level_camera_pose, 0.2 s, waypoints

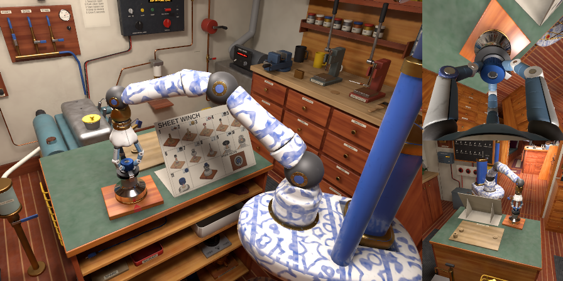R -280 624 839, -1 100 0, 61 1 -79, 38, tips 0 -27 146, 24 13 146, -23 13 146. Base. Camera 793, 2 53 85, 100 -3 0
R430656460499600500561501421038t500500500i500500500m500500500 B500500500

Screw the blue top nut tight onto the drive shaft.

R430656460499600501530501405023t500525488i468482479m531482479
